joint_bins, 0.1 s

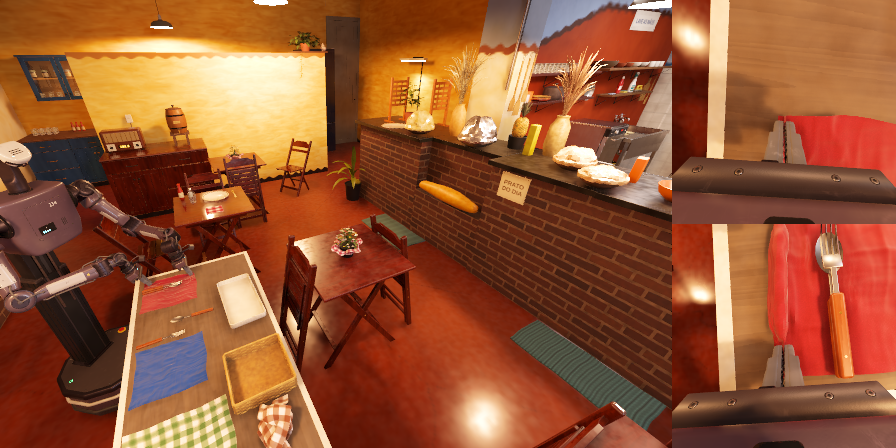R joints 15 11 -58 96 -25 -69 49, 404 98 16, 35 25 -90, 59 -81 0, 2. L joints 28 16 -20 71 -57 -77 107, 577 212 15, 21 16 -96, 59 -81 0, 2. Torso joints 790. Base. Camera 1619 -957 1065, -14 86 -49, 99 15 -1

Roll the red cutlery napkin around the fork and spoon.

131 129 126 127 123 129 136 7 128 128 128 128 128 128 128 7 128 128 128 128
